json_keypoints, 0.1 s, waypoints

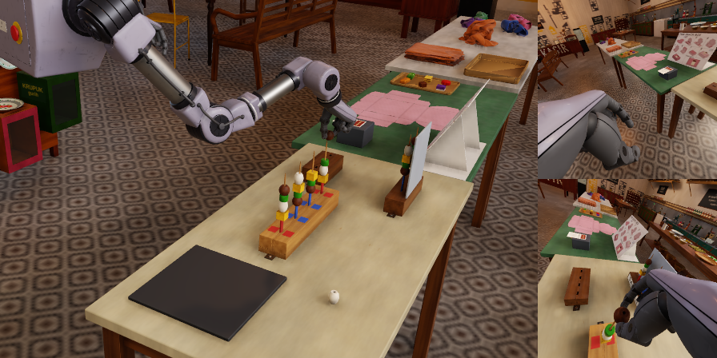R 660 -319 243, 1 26 -97, 97 -22 -5, 12, tips 15 28 124, 22 64 126, 5 45 63, -12 43 56, -28 40 51. L 549 400 333, 4 -37 -93, -97 -23 6, 18, tips 15 -24 124, 22 -69 126, 5 -44 74, -11 -40 66, -27 -38 59. Base. Camera -579 -1373 857, 62 65 -43, 74 -67 6
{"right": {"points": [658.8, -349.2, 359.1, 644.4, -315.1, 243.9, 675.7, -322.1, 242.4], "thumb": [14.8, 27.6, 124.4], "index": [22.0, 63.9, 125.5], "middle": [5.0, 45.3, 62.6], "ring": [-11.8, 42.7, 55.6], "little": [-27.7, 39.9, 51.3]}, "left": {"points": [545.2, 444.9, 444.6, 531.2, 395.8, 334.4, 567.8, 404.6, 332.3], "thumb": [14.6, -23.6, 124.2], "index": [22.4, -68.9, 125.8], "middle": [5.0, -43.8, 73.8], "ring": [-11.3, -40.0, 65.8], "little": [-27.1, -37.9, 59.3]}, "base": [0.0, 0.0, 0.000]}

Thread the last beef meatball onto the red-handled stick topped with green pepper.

{"right": {"points": [659.9, -345.2, 348.0, 650.8, -312.2, 232.5, 670.3, -316.6, 231.5], "thumb": [15.7, 34.7, 121.9], "index": [21.0, 56.7, 123.3], "middle": [5.0, 45.4, 62.7], "ring": [-11.6, 42.7, 55.5], "little": [-27.5, 39.9, 51.3]}, "left": {"points": [545.4, 443.7, 444.1, 530.6, 395.6, 333.6, 567.4, 403.9, 331.4], "thumb": [14.7, -24.5, 124.2], "index": [22.2, -68.9, 125.8], "middle": [5.0, -43.8, 73.9], "ring": [-11.5, -40.3, 64.9], "little": [-27.2, -37.6, 58.8]}, "base": [-0.1, 0.0, 0.000]}
